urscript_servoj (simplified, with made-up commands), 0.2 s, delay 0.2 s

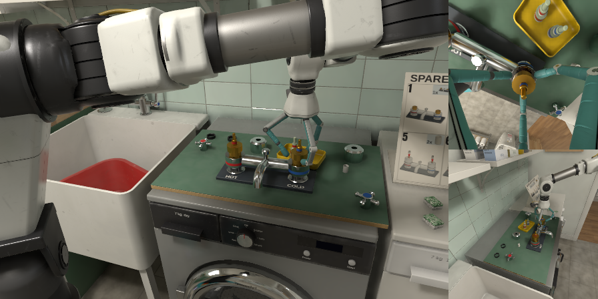R joints 71 119 -91 104 -86 70 -69, 208 -619 922, 0 0 -100, -59 -80 0, 50, tips 0 -31 170, 27 15 170, -27 16 170. Torso joints 394. Base. Camera -461 -253 1383, 85 -21 -48, -27 -96 -6
servoj([1.2465, 2.0761, -1.5878, 1.8200, -1.4926, 1.2229, -1.2047])
rq_move(183)
set_thumb([0.000, -0.031, 0.170])
set_index([0.027, 0.015, 0.170])
set_middle([-0.027, 0.016, 0.170])
set_torso([0.394])
set_base([0.000, 0.000, 0.0000])

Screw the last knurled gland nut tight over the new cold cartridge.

servoj([1.2865, 2.0763, -1.6095, 1.8197, -1.5099, 1.2403, -2.2893])
set_torso([0.395])
set_base([0.000, 0.000, 0.0001])
